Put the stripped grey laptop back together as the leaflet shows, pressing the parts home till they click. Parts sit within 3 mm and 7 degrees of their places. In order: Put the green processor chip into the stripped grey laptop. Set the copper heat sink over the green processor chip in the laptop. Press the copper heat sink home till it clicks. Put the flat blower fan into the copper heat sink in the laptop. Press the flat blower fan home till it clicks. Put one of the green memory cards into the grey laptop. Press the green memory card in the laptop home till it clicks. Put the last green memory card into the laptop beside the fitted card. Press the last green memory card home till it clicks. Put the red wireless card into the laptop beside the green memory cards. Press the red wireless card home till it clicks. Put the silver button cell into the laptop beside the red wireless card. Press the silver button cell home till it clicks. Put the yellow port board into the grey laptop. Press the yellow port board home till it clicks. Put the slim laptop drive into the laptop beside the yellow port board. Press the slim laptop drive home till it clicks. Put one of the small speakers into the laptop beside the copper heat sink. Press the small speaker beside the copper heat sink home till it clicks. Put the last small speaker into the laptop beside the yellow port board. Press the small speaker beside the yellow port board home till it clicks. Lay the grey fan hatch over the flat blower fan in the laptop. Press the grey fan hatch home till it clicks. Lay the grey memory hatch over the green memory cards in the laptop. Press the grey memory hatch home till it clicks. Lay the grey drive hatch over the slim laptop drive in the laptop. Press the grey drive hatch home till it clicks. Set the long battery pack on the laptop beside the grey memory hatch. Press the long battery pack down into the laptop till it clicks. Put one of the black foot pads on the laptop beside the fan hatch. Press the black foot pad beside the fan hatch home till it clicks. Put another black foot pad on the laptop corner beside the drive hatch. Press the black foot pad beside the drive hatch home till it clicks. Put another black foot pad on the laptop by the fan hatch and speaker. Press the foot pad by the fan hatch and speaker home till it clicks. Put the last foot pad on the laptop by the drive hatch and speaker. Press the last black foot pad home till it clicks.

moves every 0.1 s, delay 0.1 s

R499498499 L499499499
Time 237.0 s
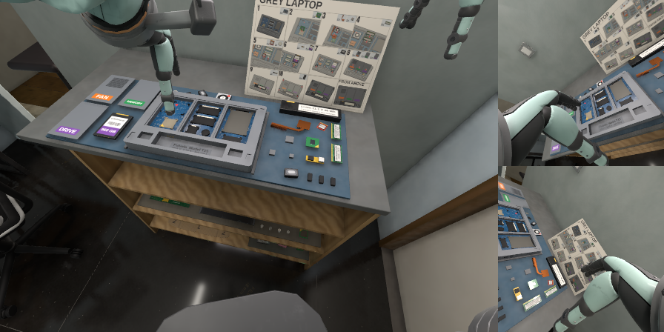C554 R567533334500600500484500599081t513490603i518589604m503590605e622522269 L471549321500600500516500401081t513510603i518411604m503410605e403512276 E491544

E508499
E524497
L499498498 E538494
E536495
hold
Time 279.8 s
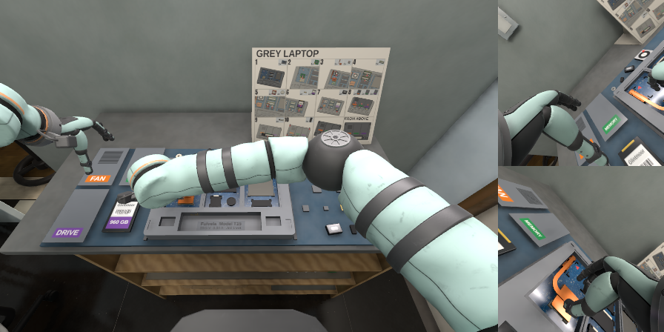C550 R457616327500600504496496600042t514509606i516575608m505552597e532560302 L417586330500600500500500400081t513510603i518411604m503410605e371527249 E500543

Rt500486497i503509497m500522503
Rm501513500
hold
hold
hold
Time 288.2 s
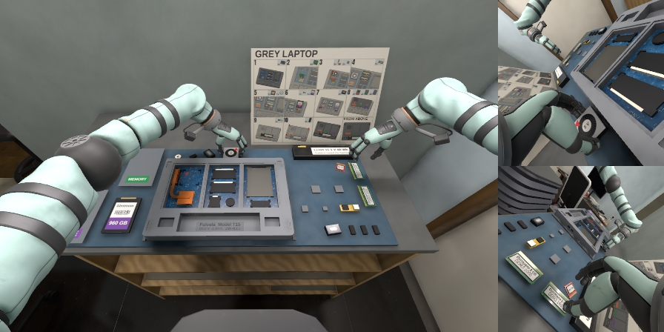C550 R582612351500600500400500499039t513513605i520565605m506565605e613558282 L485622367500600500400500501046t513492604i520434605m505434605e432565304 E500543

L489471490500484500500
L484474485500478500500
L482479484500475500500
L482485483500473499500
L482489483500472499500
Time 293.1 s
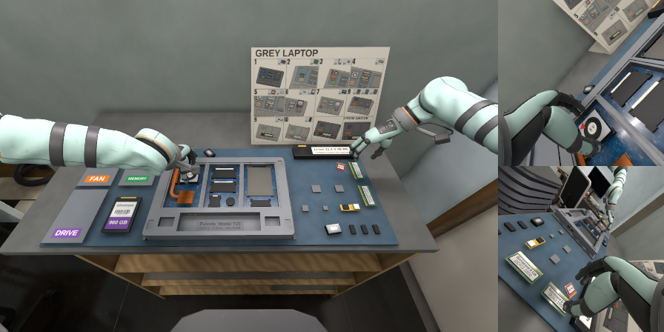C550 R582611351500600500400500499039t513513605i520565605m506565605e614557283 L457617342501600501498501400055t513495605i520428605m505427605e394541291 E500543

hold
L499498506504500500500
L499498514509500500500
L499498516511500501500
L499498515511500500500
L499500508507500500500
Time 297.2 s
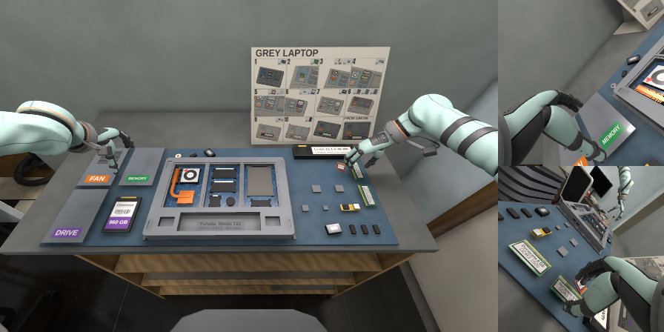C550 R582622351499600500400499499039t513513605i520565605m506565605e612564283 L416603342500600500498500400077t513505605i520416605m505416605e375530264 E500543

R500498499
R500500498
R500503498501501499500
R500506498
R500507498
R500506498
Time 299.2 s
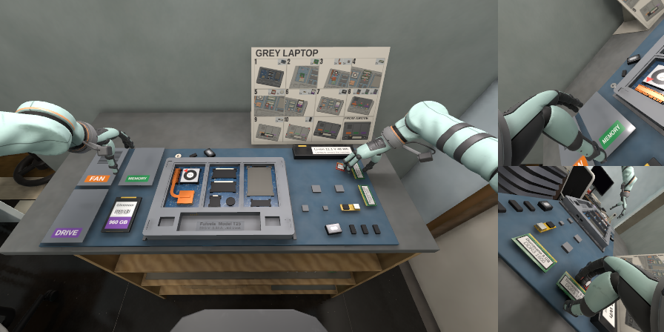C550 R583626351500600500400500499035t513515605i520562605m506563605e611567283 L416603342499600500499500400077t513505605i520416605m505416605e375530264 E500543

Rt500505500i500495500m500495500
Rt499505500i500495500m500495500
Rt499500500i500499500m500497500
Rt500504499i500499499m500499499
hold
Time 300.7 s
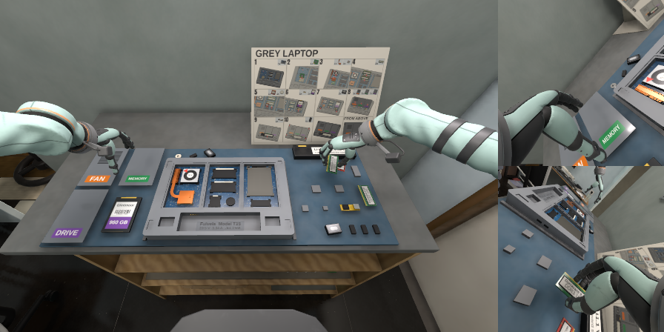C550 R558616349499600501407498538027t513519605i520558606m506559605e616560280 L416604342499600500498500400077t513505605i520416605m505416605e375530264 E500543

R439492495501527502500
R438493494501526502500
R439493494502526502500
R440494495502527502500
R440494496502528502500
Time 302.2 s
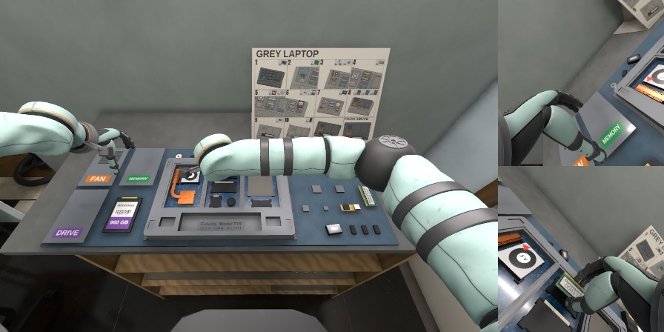C550 R482616345500599510499490599027t514519605i520558606m506558605e557567305 L417604342500600500499500400077t513505605i520416605m505416605e376530264 E500543

hold
hold
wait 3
Rt499505499i500497499
R502498499
hold
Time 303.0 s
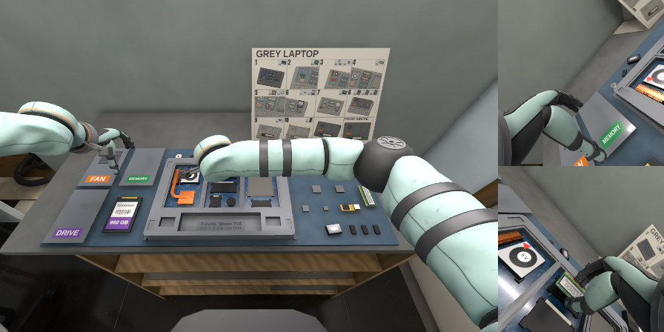C550 R482617345500599510500490599027t514519605i520558606m506558605e556567305 L417604342500600500499500400077t513505605i520416605m505416605e376530264 E500543

hold
hold
R502501500500499501500
R502505501
R502507500
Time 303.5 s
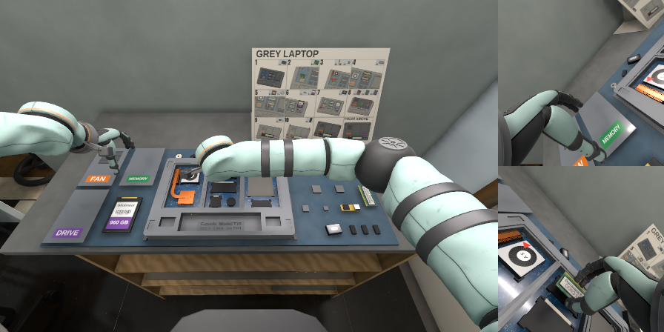C550 R482618345500600510499490600027t513518605i520557605m506558605e557567305 L417604342500600500499500400077t513505605i520416605m505416605e376530264 E500543

R501507499500500501500
R501506499
R501503499
hold
R501499498
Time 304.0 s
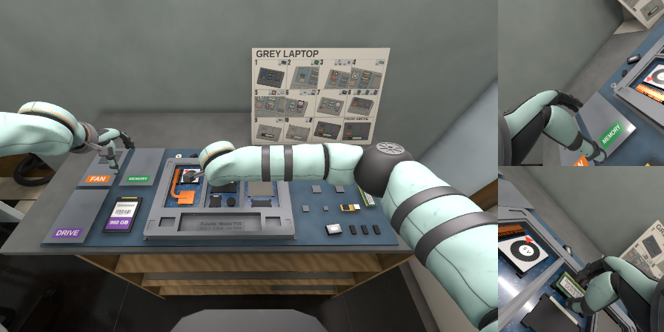C550 R482621345499600510499490600027t513518605i520557605m506558605e557570304 L417604342500600500499500400077t513505605i520416605m505416605e376530264 E500543

hold
hold
R501499499t501504500i500498500
Rt500501500i500499500m500499500
Rt500499500i500501500m500501500
R501499499499500500500t500499500i500501500m500502500
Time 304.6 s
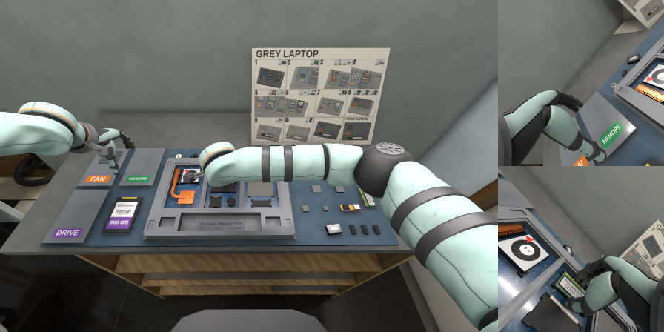C550 R482621345499600510499490600027t513518605i520558606m506558605e557570304 L417604342500600500499500400077t513505605i520416605m505416605e376530264 E500543

R501496499498500500500t500498500i500502500m500503500
R501492500496500500500t500498500i500503500m500504500
R501489500494500499500t500497500i500503500
R501488500494500499500t500499500i500503500m500502500e497489503
R501492500496500500500
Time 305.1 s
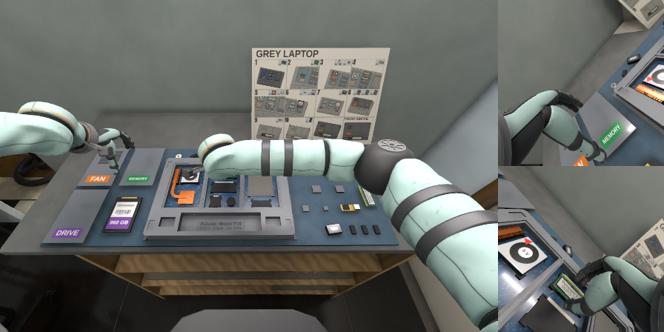C550 R482619345500600504499496600033t513515605i520561606m506562605e557568305 L417604342500600500499500400077t513505605i520416605m505416605e376530264 E500543

R501496499
hold
hold
R501499503508500500500
R501499508516500500500
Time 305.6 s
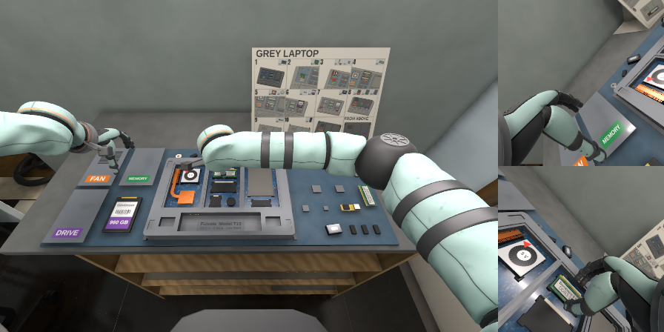C550 R482617345500600502499498600035t513515605i520563606m506563605e556566305 L417604342500600500499500400077t513505605i520416605m505416605e376530264 E500543

R502499509519500500500
R502500508518500500500
R501500505512500500500
R501502501
R501506499
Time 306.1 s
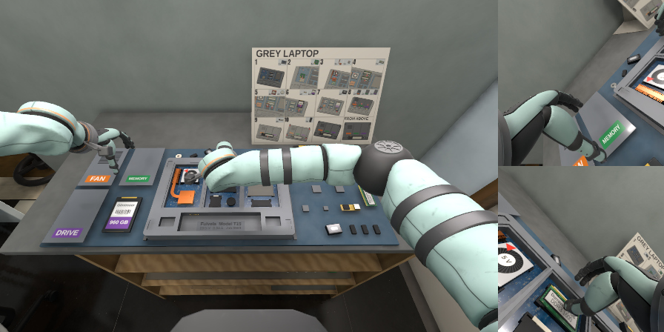C550 R483618351500596529499471596035t513515605i520563606m506563605e556569304 L417604342500600500499500400077t513505605i520416605m505416605e376530264 E500543

R501510498
R502513499
R502515501t500498500
R502515503t500495501
R502513504t500493501
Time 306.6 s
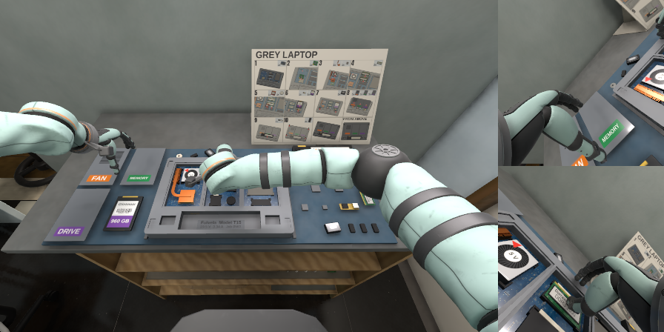C550 R482620351499596529499471596029t512521603i520563606m506563605e556571306 L417603344500600500499500400077t513505605i520416605m505416605e376530267 E500543

R502506505t500491502e499499501
R502497505t500490502e500495502
R502486503t500490502e501492502
R501477500e502489502
R501480496t500500501
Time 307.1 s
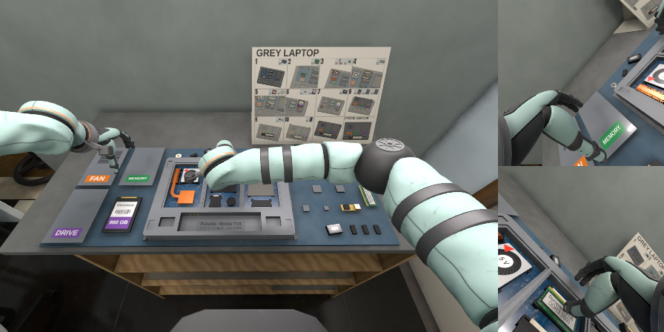C550 R483616351500596528499472596038t513512605i520563606m506563605e557568304 L417604342500600499499499400077t513505605i520416605m505416605e376530264 E500543

Rt500504500
R501497498
hold
hold
hold
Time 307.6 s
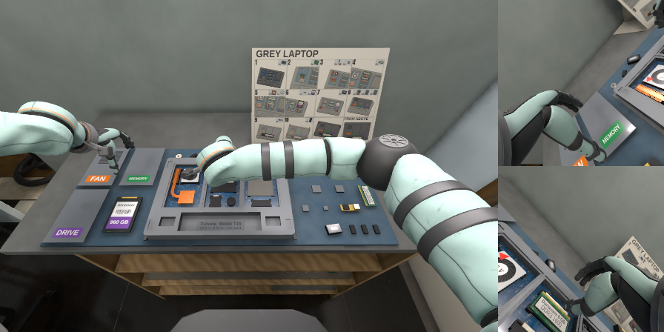C550 R483613351500596529499471596035t513515605i520563606m506563605e557566305 L417604342500600500499500400077t513505605i520416605m505416605e376530264 E500543

hold
R501499499
R501499499
hold
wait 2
Re501521494
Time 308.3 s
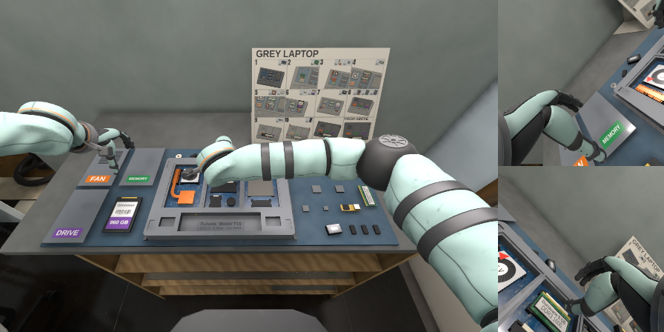C550 R483613351500596529499471596035t513515605i520563606m506563605e557566305 L417604342500600500499500400077t513505605i520416605m505416605e376530264 E500543

R500498498e501542487
Re497548482
Re493547478
Re489543475
R501499499501500500500e485538473
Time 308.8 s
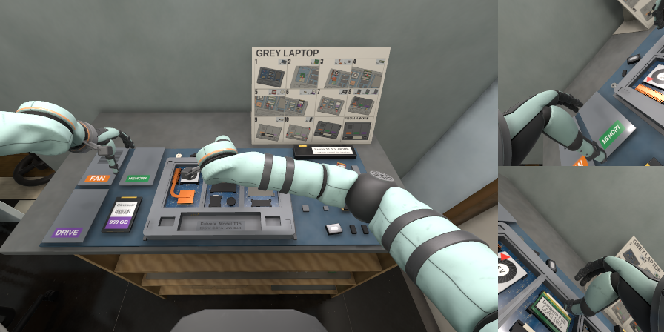C550 R482612350500596529499471596035t513515605i520563606m506563605e556585298 L417603342500600500499500400077t513505605i520416605m505416605e376530264 E500543

R502499499e487526479
Re494511491
hold
hold
hold
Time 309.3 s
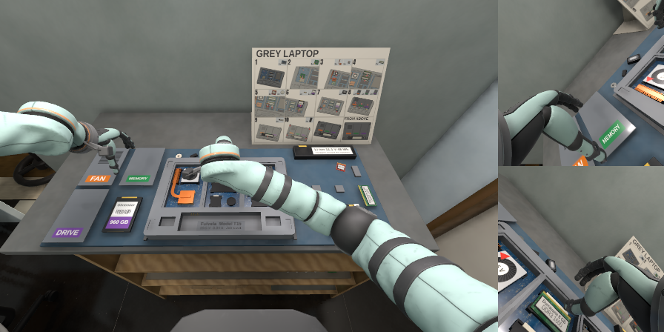C550 R483613351500596529499471596035t513515605i520563606m506563605e551597290 L417604342500600500499500400077t513505605i520416605m505416605e376530264 E500543

R504495499500499500500t500499500i500502500m500502500
R508492497500497500500
R517492495499493500500
R528493494497488500500
R539494492496483500500
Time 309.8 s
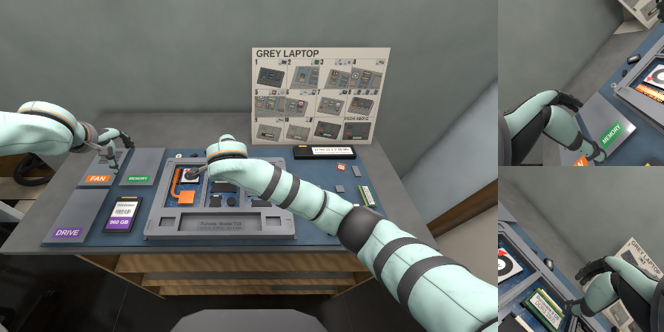C550 R487611350498596528493472596038t513514605i520564606m506564605e557598290 L417604342500600500499500400077t513505605i520416605m505416605e376530264 E500543

R548495490496480500500e565492496
R554497488496477499500
R558499487496475498500
R559501487495474498500
R558502487495474497500
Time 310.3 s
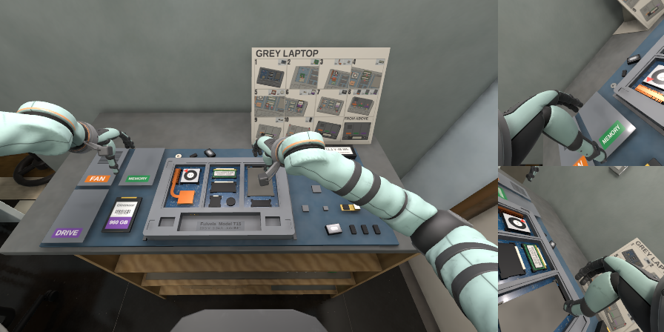C550 R512609344491598520456478587038t513514605i520565606m506564605e591593285 L417604342500600500498500400077t513505605i520416605m505416605e375530264 E500543

R558502488495474497500
R558503488496474497500
R558503488497474497500e532477474
R558505488497474496500e522485478
R558506488497475496500e515489483
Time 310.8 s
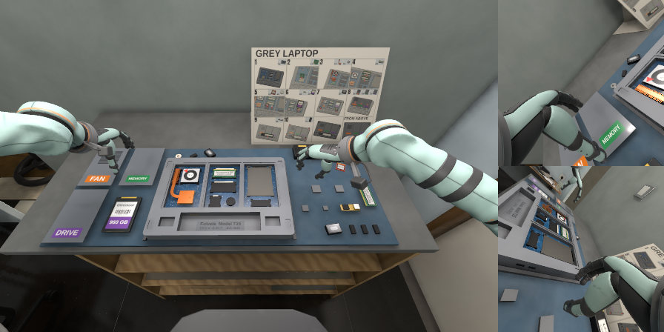C550 R544612337490599508418488556038t513514605i520565606m506564605e618577270 L417604342500600500498500400077t513505605i520416605m505416605e375530264 E500543

R557507488497475496500
R553509488498476496500
R548510489498478496500
R539510491499482496500
R530510493500486497500
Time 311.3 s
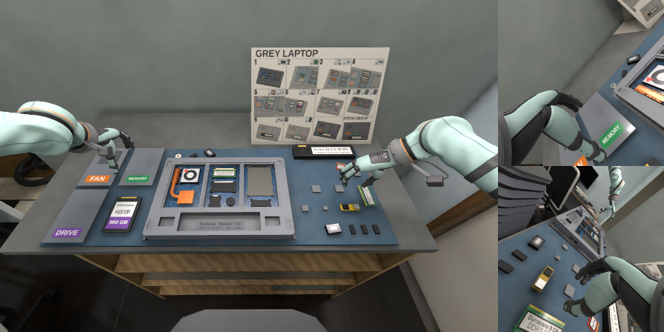C550 R573617331496600501401496514038t513514605i520565606m506565605e624573262 L416604342500600500499500400077t513505605i520416605m505416605e375530264 E500543

R519509495499492498500
R510507497499496498500
R504504499
R500502499
hold
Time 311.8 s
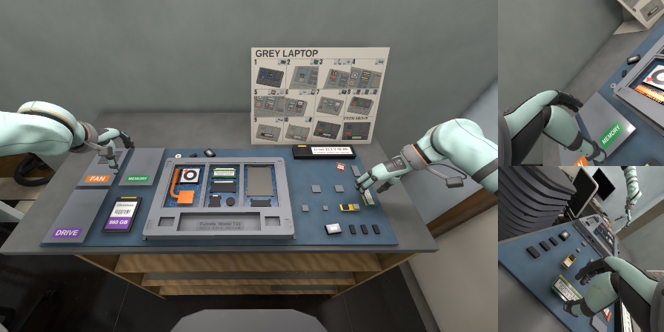C550 R583622329499600500400499499038t513514605i520565606m506565605e624573262 L416604342499600500499500400077t513505605i520416605m505416605e375530264 E500543

R500499499
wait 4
R499499499
R499498499
R499498499
hold
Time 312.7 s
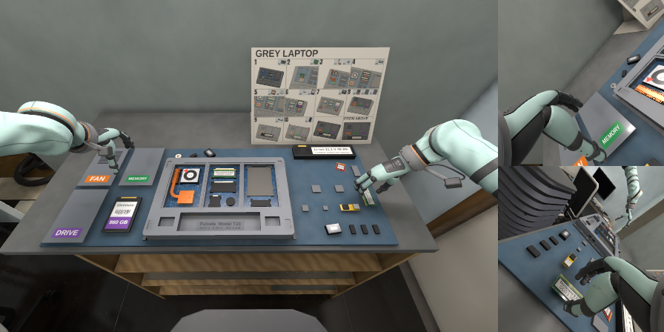C550 R583622329499600500400499499038t513514605i520565606m506565605e624574262 L417604342499600500499500400077t513505605i520416605m505416605e375530264 E500543

hold
R500502498
R500505497501500500500
R499506498
R499506499
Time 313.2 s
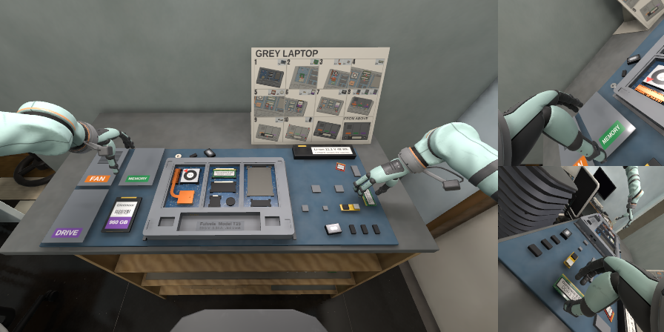C550 R583624328499600500400499499038t513514605i520565606m506564605e624574261 L417604342499600500499500400077t513505605i520416605m505416605e375530264 E500543

R500504499
R500502499
hold
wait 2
Rt500506500i500494500m499495500
hold
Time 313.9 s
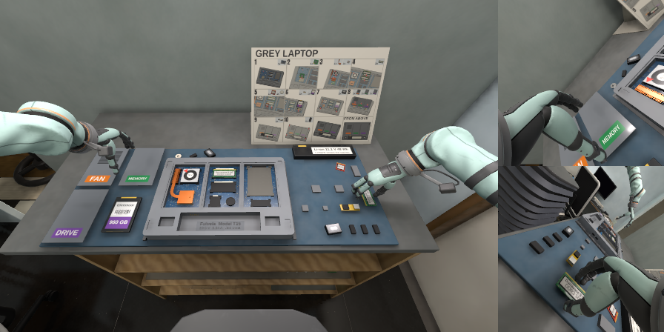C550 R583626328499600500400499499038t513514605i520565606m506565605e624576261 L417604342499600500499500400077t513505605i520416605m505416605e375530264 E500543

Rt500506500i500494500m500495500
Rt500505500i500493500m500495500
Rt500500499i499498500m500495500
Rt500503499i499497499m500499500
Rt501506499
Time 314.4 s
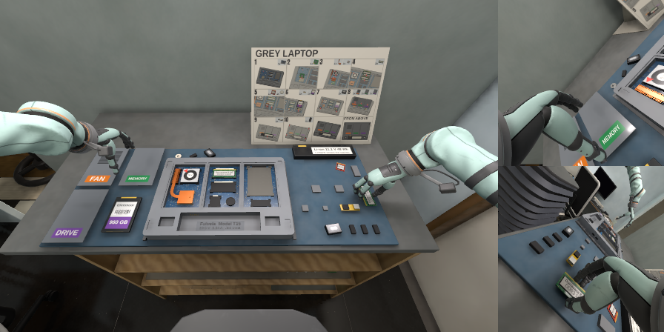C550 R583626328499600500400499499027t513518605i521558606m505558606e624576261 L417604342499600500499500400077t513505605i520416605m505416605e375530264 E500543

hold
R500497499t500505499
R500495499m500499499
R496490499500502500500
R489484499500505501500
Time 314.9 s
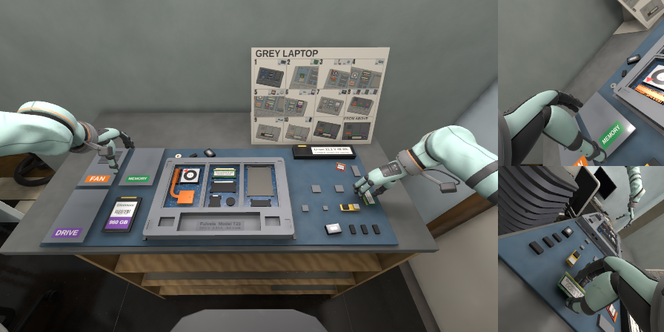C550 R583625328499600500400499499027t512519604i520558606m505559605e624575261 L417604342499600500499500400077t513505605i520416605m505416605e375530264 E500543

R478482500500510501500
R464484500500516501500
R453486501500521501500
R445488501501524502500
R441490501501526502500
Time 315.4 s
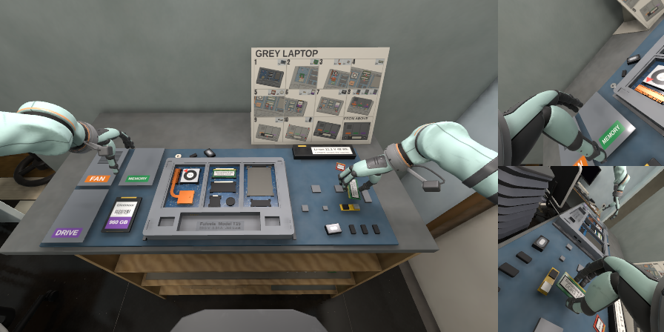C550 R567618329499600500403499523027t512519604i520558605m505559605e624573262 L416603342499600500499500400077t513505605i520416605m505416605e375530264 E500543

R439490501501527502500
R439492501501527502500e477516526
R439493501501527502500e468523531
R439494501502527502500e458524535
R439494501503527502500e449524536
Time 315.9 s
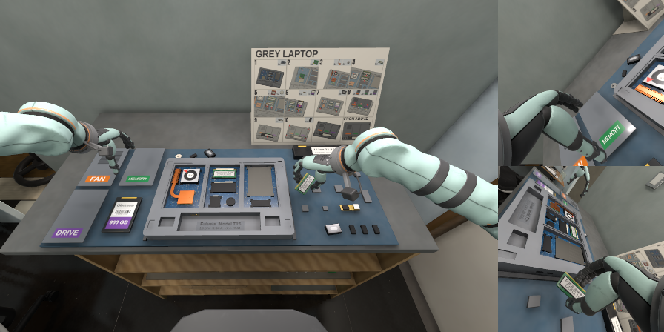C550 R534614330497600503427496568027t512519604i520558605m505559605e614579274 L417604343499600500499500400077t513505605i520416605m505416605e375530264 E500543

R438494502503528502500e438522536
R438496502502528501500
R441498501502526500500
R444500501502525500500
R452502500502522500500
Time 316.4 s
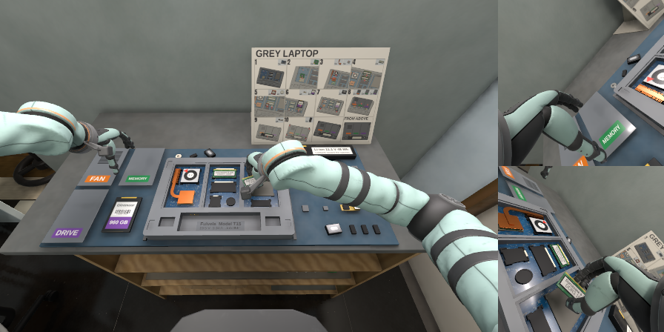C550 R501612332498600507470493595027t512519604i520558605m505559605e580589292 L417604342500600500499500400077t513505605i520416605m505416605e376530264 E500543

R462504499502517500500
R474505499502512500500
R486506499501507500500
R494505499501503500500
R499504499
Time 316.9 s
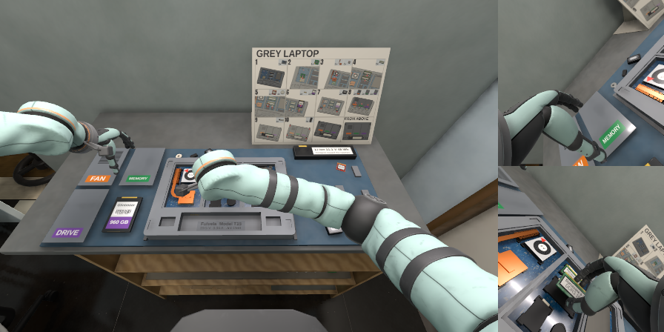C550 R483615333500600510499490600027t512519604i520558605m505559605e555593293 L417604342500600500499500400077t513505605i520416605m505416605e376530264 E500543

R501502499
hold
hold
hold
Rt502504500
hold
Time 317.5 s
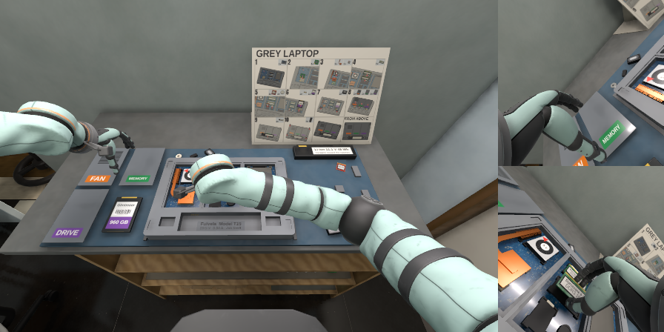C550 R482617333500599510499490599027t512519604i520558605m505559605e554593293 L417604342500600500499500400077t513505605i520416605m505416605e376530264 E500543

R502498499
hold
hold
hold
R502501499
R502505500500501501500t499504499
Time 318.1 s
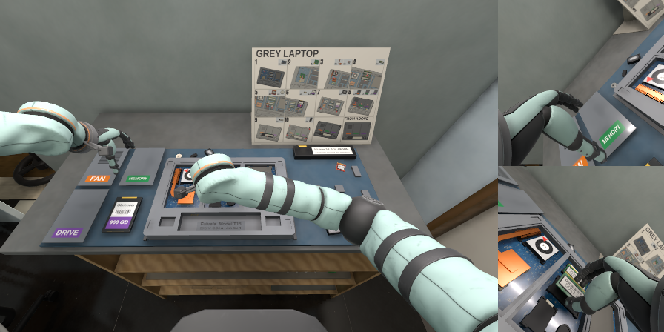C550 R482617333500599510499490599027t513519605i520558605m505559605e554593293 L417604342500600500499500400077t513505605i520416605m505416605e376530264 E500543

R501507500
R501507499
R501505499
R501503499
hold
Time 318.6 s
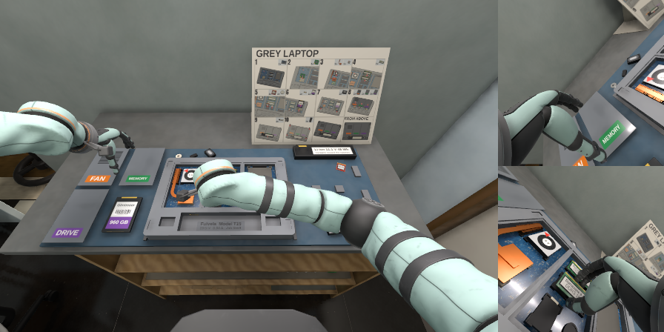C550 R482621333500599510500490599027t512519605i520558605m505559605e555594292 L417604342500600500499500400077t513505605i520416605m505416605e376530264 E500543

hold
hold
R501499499t500502500i500499500
Rt501500500i500499500m500499500
Rt500499500i500501500m500501500
R501498499499500500500t500498500i500502500m500502500
